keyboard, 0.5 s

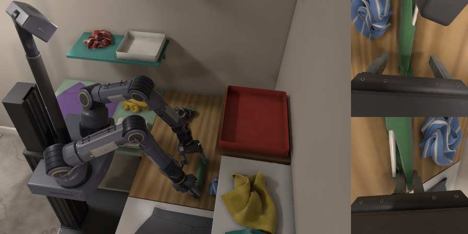R 75 1382 877, 60 79 -14, 77 -62 -17, 13. L 76 1343 1040, 34 90 -28, -89 40 20, 90. Base. Camera 2154, -1 70 72, 100 2 0

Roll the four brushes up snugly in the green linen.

R> s1 x6 L> a3 f1 s13 j1
